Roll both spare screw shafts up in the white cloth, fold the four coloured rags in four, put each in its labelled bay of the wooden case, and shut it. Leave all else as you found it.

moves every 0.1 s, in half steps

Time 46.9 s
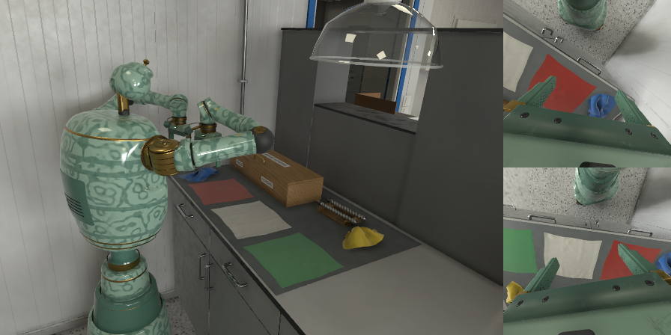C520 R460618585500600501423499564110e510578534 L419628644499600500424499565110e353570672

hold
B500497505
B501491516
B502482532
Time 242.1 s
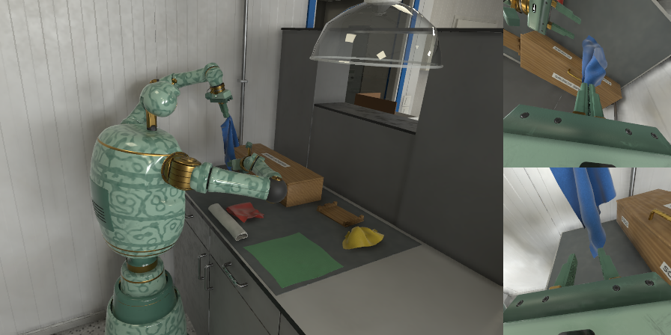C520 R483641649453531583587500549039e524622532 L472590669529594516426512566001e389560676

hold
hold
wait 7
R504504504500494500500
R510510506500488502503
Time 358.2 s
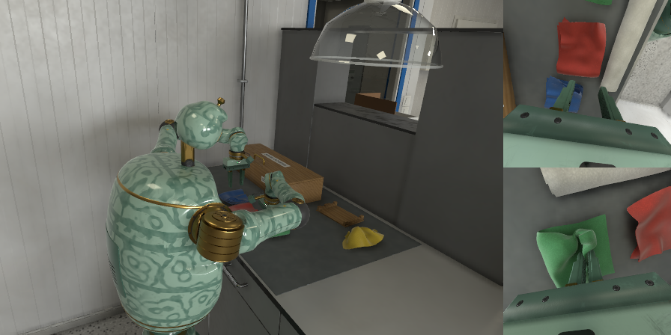C520 R523680569492599515452483586006e537623489 L488653607500600500413500451044e416595613

R498500504
R496500506500500500506
R494498506
R496498506500502500508
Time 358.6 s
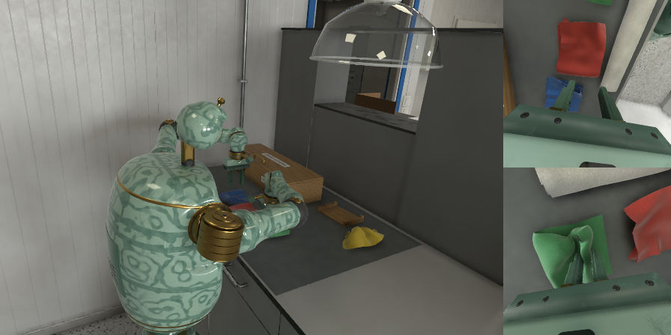C520 R522680570492599515452483586024e536623490 L488653607500600500413500451044e416595613

R496498508
hold
R498498502
hold
hold
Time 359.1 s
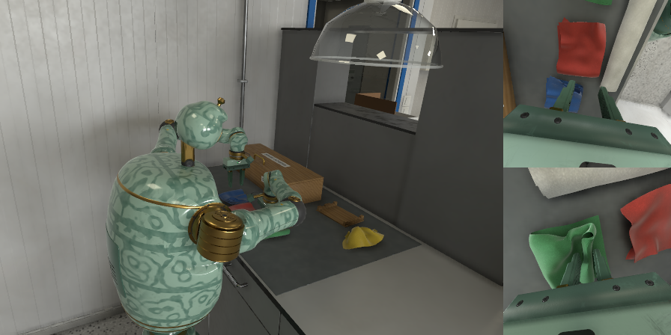C520 R522680571492599515453483586024e535622491 L488653607500600500413500451044e416595613

R496500506502498500500
R490500514504498502497
R486500522506500502508
R484498526508500502500
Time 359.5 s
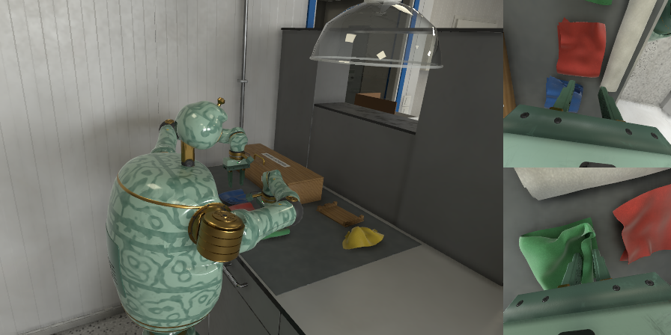C520 R520680575490598518452480586022e533623492 L488653607500600500413500451044e416595613

R482496528508498504500
R484494526506500504500
R484484522504500502500
R484474518
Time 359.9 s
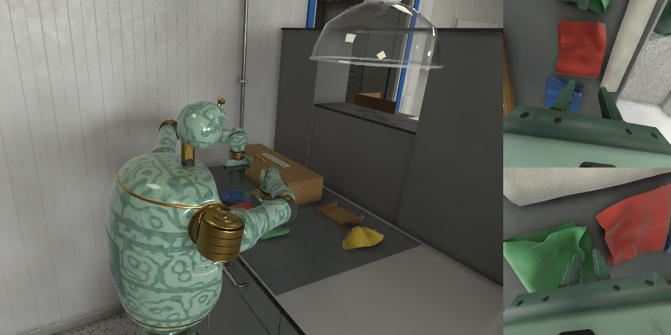C520 R516678580488597521452476584022e529623496 L488653607500600500413500451044e416595613

R490468508500500498500
R494468500496500496503
R496470494
R496470492496500498500
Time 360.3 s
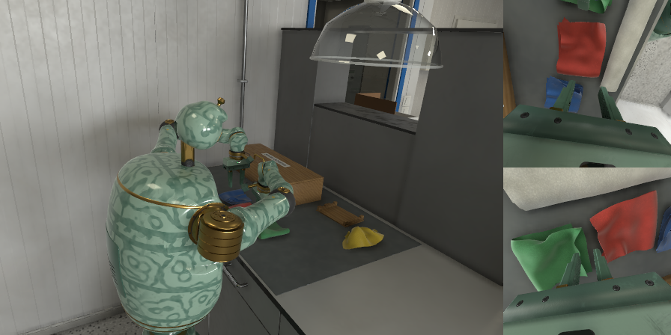C520 R515672580490598519452478585025e527618497 L488653607500600500413500451044e416595613

R496468490494500498500
R494466488494500496503
R494466486496500496500
R496466484496500498500
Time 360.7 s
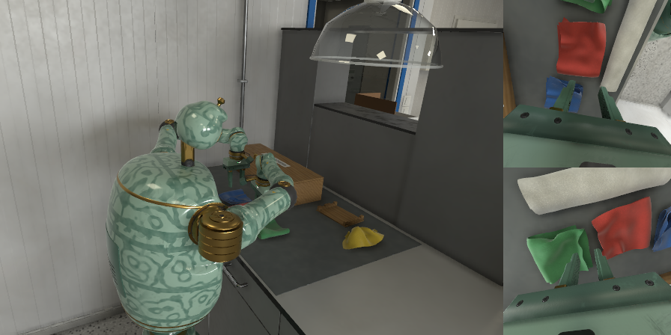C520 R514664578492598516451483586028e528613497 L488653607500600499413500451044e416595613

R498468482496500498500
R496472482496500498500
R496480486496500498500
R498486490
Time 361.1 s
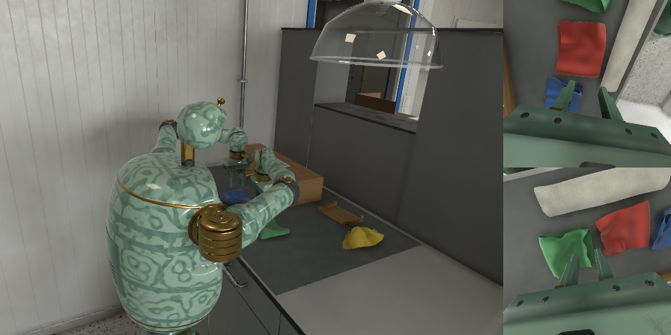C520 R513659575494599513451486586028e530609496 L488653607500600500413500451044e416595613

hold
hold
hold
R512492490498500500503e510502492
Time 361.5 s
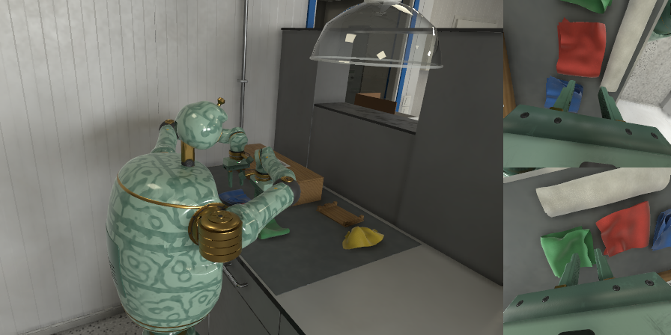C520 R513659574494599513451486586030e530608496 L488653607500600500413500451044e416595613

R524482478498500498504
R538476466500502496500
R548470457498502494500
R556468453498500492500
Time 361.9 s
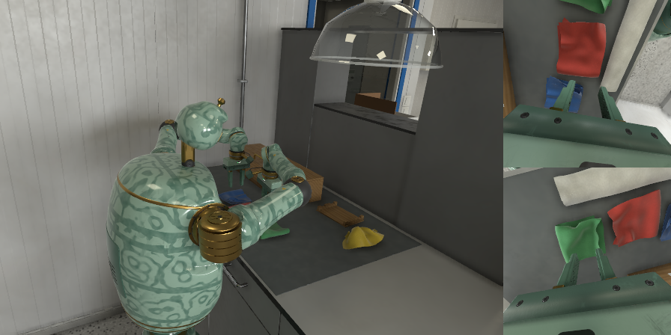C520 R522653567497599512451488587032e537605490 L488653607500600500413500451044e416595613

R559470449498500492503
R561476447496502494500
R563480447496502494500
R563488447498500492500e537492450
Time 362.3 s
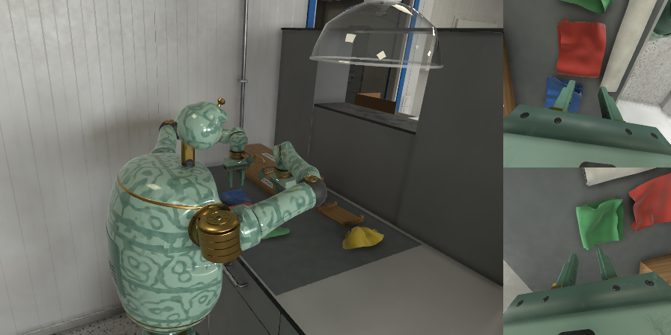C520 R536648556503599511452492587035e546600480 L488653607500600499413500451044e416595613

R563494447498500492503e535498450
R565498447498500492500
R567498447498500492500
R567498449500500492500 L500498500
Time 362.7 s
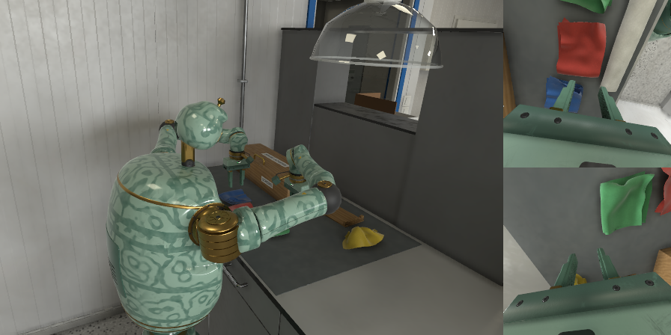C520 R549648546508599510451495587038e553599468 L488653607500600499413500451044e416595613

R565500449500500492504
R567500447498502492500
R567498449498502492500
R562498455500500492500
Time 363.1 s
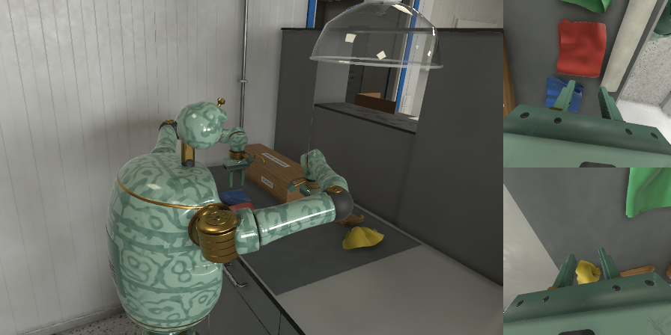C520 R565648534515598510451498587042e558598457 L488653607500600499413500451044e416595613

R550498463500500494500
R536500472500500496500
R524498482500500496500e506506484
R512498492
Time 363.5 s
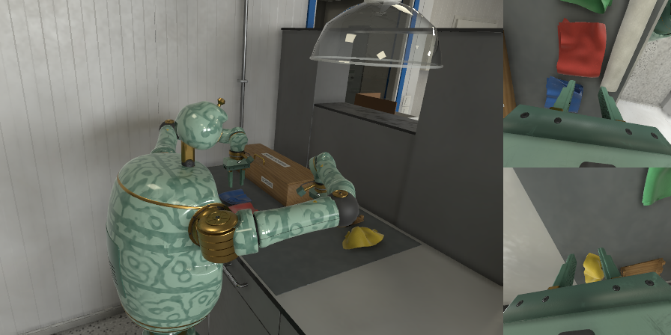C520 R572648529518598510451500587042e560598451 L488653607500600500413500451044e416595613

hold
R500500498
hold
hold
R500498496 B500500502
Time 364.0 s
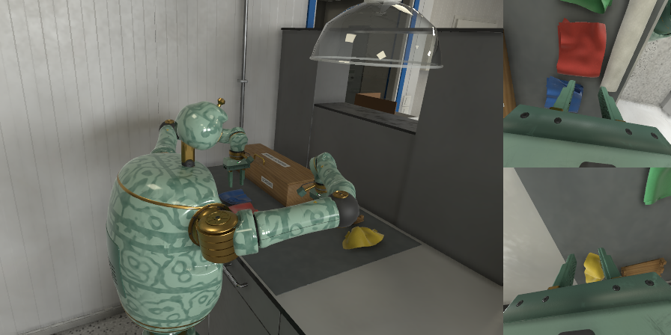C520 R572648528518598510451500587042e560598450 L488653607500600500413500451044e416595613

R502498490500502500500 B500500505
R504498484500504500500 B501500508
R506500478500506500500 B501500510
R508500472500506500500 B501500513
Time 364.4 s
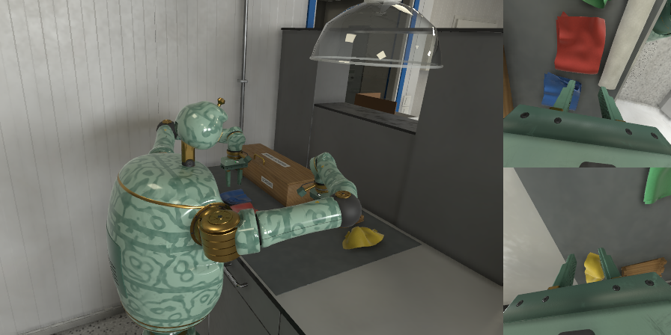C520 R572648528518598510452500588042e562598450 L485653609500600500414500450044e413595613

R508498466500506500500 B501500517
R508498464500508500500 B502500519
R510500460498508500500 B502500520
R512500458498508500500 B502500521
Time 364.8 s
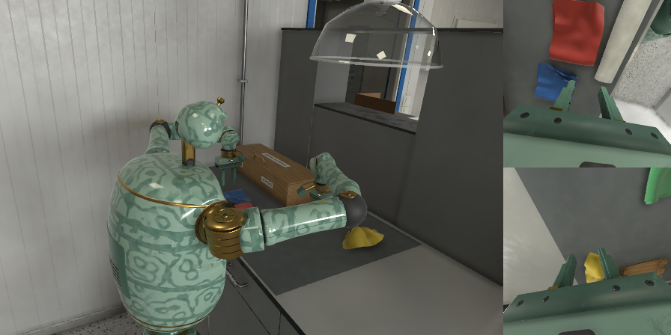C520 R572648528518598510452500588042e565598450 L479653611500600499417500445044e406595612

R512498456500508500500 B502500523
R512498456500510500500 B502500523
R512500458500510500500 B502500522
R510500460500508500500 B501500521
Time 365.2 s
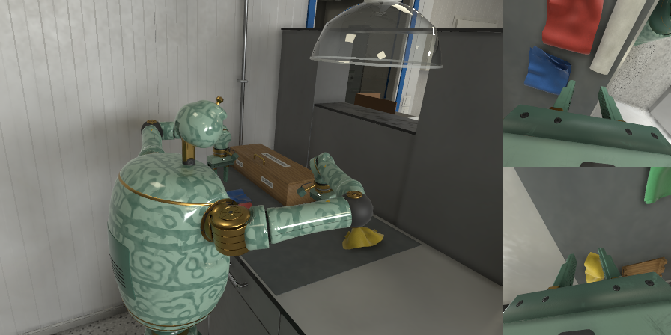C520 R573648528518598510452500588042e569598450 L469653614500600499421500439044e398595609

R510498460500508500500 B501500520
R510498462500508500500 B502499519
R508498468498506502500 B502499517
R508500474498506502500 B501500514
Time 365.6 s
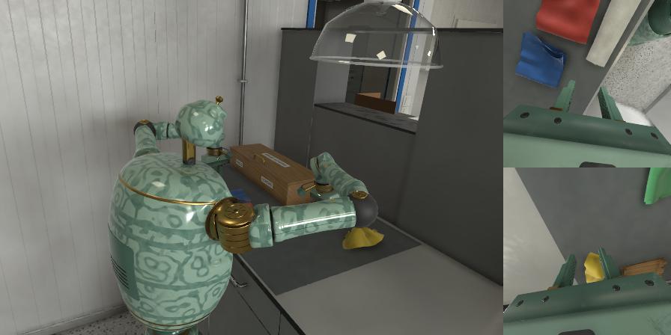C520 R573648528518598510451500587042e572598451 L463653615500600499424500435044e391595607

R506500478 B501500511
R502500484500502500500 B501500508
R502500490500502500500 B500500505
hold
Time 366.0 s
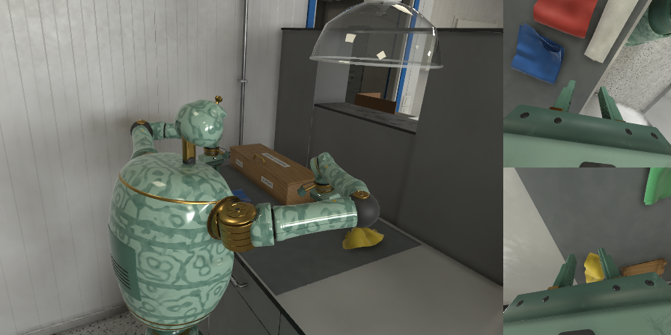C520 R572648528518598510451500587042e573598451 L460653616500600499426500433044e388595606

hold
hold
hold
R504500502500506502500
R510502504502514502500
